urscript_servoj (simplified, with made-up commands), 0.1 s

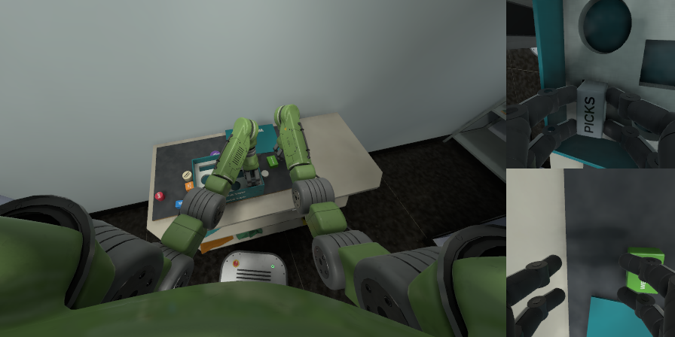R joints -12 21 40 41 126 123 36, 618 -131 112, 7 -18 -98, -36 91 -19, 53, tips 18 -34 147, 18 35 147, -18 35 147, -18 -34 146. L joints -17 0 64 33 130 151 -24, 458 35 106, -32 -11 -94, 89 30 -34, 22, tips 18 20 146, 18 -18 146, -18 -19 146, -18 20 146. Torso joints 758. Base. Camera 102 4 790, 52 4 -85, 7 -100 0
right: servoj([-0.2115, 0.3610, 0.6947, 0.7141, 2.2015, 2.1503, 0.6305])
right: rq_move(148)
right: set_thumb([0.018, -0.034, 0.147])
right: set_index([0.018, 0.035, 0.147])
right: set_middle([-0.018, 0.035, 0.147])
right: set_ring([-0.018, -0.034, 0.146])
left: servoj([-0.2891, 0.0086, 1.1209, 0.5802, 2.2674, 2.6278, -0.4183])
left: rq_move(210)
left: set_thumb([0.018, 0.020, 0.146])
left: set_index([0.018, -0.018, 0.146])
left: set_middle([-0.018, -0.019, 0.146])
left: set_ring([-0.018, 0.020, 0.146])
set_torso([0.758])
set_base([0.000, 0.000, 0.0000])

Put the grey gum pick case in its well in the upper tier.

right: set_thumb([0.018, -0.035, 0.147])
right: set_index([0.018, 0.034, 0.147])
right: set_ring([-0.018, -0.035, 0.146])
left: servoj([-0.2883, 0.0127, 1.1217, 0.5757, 2.2651, 2.6297, -0.4208])
left: rq_move(212)
left: set_thumb([0.018, 0.021, 0.146])
set_base([0.000, 0.000, -0.0004])
